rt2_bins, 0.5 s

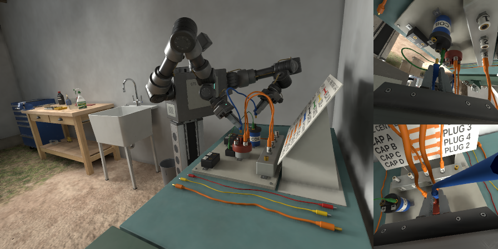R 442 -19 978, 62 35 -71, 51 -86 2, 14. L 381 163 1001, -18 -69 -70, 97 -25 0, 14. Base. Camera 1104 -624 1237, -86 44 -26, 47 88 -9

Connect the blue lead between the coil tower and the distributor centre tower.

0 123 138 117 128 128 128 255 127 123 117 128 128 128 255 128 128 128
